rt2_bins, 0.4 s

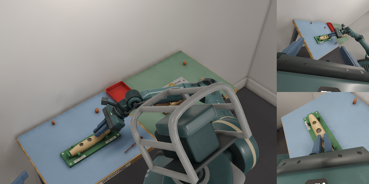R 503 6 61, 24 72 -65, 95 -31 0, 8. L 389 376 247, 54 -76 -38, -63 -65 41, 110. Base. Camera -238 386 1087, 56 -45 -70, -63 -78 0

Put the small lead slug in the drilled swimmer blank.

0 128 128 127 128 128 128 255 128 128 128 128 128 128 0 128 128 128
